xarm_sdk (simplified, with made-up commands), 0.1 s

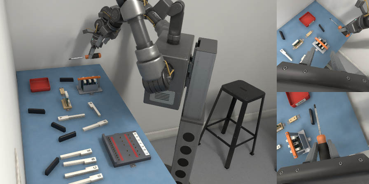R 582 -237 145, 27 28 -92, 45 -88 -14, 30. L 435 -48 326, 51 -17 -84, -38 -92 -4, 48. Base. Camera -78 1337 892, 17 -85 -50, -96 -25 9
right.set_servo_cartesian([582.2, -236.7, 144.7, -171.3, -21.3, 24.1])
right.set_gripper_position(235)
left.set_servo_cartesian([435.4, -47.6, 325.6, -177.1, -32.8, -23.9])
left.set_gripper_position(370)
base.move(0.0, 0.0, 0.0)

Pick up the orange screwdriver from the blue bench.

right.set_servo_cartesian([560.3, -200.2, 186.6, -160.7, -9.0, 4.4])
right.set_gripper_position(3)
left.set_servo_cartesian([439.0, -59.7, 325.3, -159.7, -28.8, -57.2])
